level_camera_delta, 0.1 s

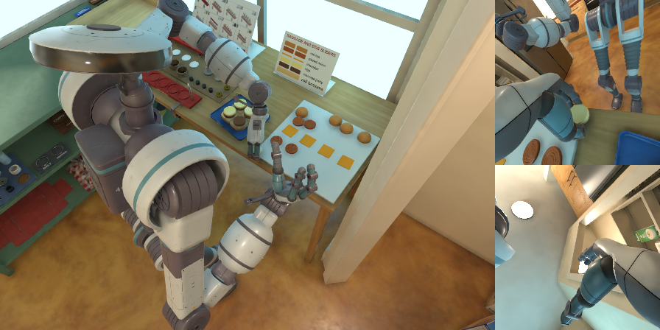R 74 689 471, -3 -91 42, 44 -38 -81, 119, tips 21 -14 152, 30 130 154, 6 130 154. L -22 1127 828, 0 100 0, 6 0 100, 45, tips 22 -25 153, 34 -91 154, 9 -91 155. Base. Camera 1998, -4 83 55, 100 5 0

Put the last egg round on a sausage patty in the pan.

R500500500t500500500i500500500m500500500 L498470506500500500501t500501500i500500500m500500499 B500500500
